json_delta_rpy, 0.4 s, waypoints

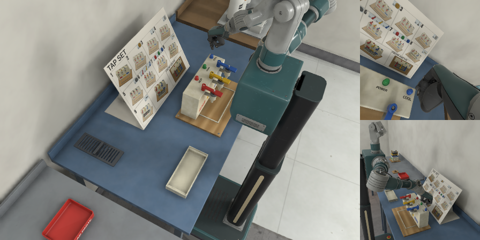R 347 -382 1028, 0 1 -100, 99 -15 0, 0, tips 21 45 80, 17 48 124, 6 43 75, -10 40 67, -22 38 60. Base. Camera 12 794 2042, 22 -56 -80, -89 -45 7

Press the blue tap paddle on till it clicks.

{"arm": {"position": {"x": -8.4, "y": 6.6, "z": 2.4}, "rotation": {"roll": 0.2, "pitch": 0.2, "yaw": 22.8}, "thumb": {"thumb_x": -0.3, "thumb_y": -0.1, "thumb_z": -0.1}, "index": {"index_x": -0.2, "index_y": -0.3, "index_z": -0.1}, "middle": {"middle_x": -0.1, "middle_y": -0.2, "middle_z": -0.1}, "ring": {"ring_x": -0.2, "ring_y": -0.3, "ring_z": -0.1}, "little": {"little_x": 0.6, "little_y": 0.8, "little_z": 0.2}}, "base": {"forward": -0.1, "left": 0.2, "turn_left": 0.0}}
